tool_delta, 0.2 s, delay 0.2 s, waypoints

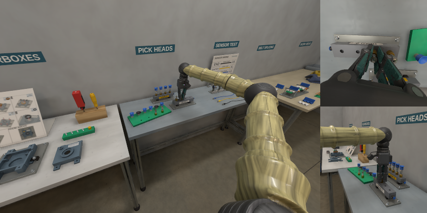R 177 479 877, 0 100 1, -99 0 -16, 14. Camera 1425, 0 55 83, 100 0 0

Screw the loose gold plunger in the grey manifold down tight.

R500500500499500595486
